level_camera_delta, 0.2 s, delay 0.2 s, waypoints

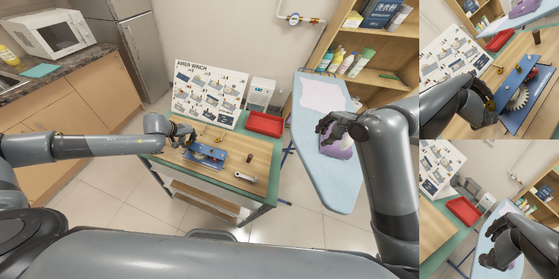R 397 379 307, -1 100 0, 25 0 97, 38, tips 17 19 124, 26 74 125, 6 74 125, -13 40 67. L -101 536 394, 1 100 0, -65 1 -76, 29, tips 17 -25 123, 26 -69 125, 6 -70 124, -13 -40 66. Camera 612, 0 79 61, 100 0 0

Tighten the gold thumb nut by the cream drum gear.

R501500500500500499501t499501500i500500500r500500500 L501500501502479499499t500500500i500501500m500500500r500500499
